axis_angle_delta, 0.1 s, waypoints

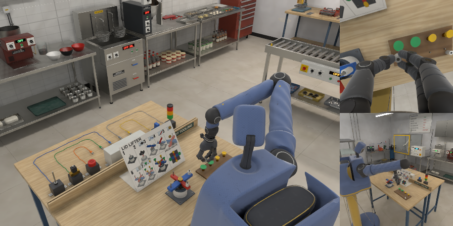R 579 -255 140, 17 -4 -98, -12 -99 2, 5, tips 0 -14 176, 15 14 178, -15 14 178. Base. Camera -509 672 1372, 72 -44 -53, -53 -85 -1

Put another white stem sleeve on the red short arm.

position: -0.2 11.3 3.1; rotation: 0.26 0.12 0.96 4.2; gripper: 0.0; thumb: 0.0 0.8 -0.4; index: 0.0 -0.7 -0.2; middle: 0.0 -0.6 -0.2
base: 0.0 0.0 0.0
